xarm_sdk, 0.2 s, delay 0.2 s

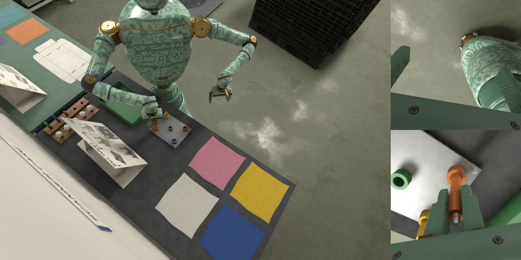R 430 -86 97, -2 -1 -100, 1 -100 1, 15. L 322 340 100, 0 0 -100, 0 -100 0, 110. Base. Camera 1107 8 1227, -46 11 -88, 16 99 4
right.set_servo_cartesian([430.4, -86.2, 97.1, 179.6, 1.1, 0.6])
right.set_gripper_position(115)
left.set_servo_cartesian([321.8, 340.0, 100.3, -180.0, 0.0, 0.0])
left.set_gripper_position(850)
base.move(0.0, 0.0, 0.0)

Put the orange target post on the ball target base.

right.set_servo_cartesian([430.6, -86.0, 90.2, 179.7, 0.9, 0.6])
right.set_gripper_position(0)
left.set_servo_cartesian([321.7, 340.0, 100.4, -180.0, 0.0, 0.0])
base.move(0.1, 0.2, 0.0)
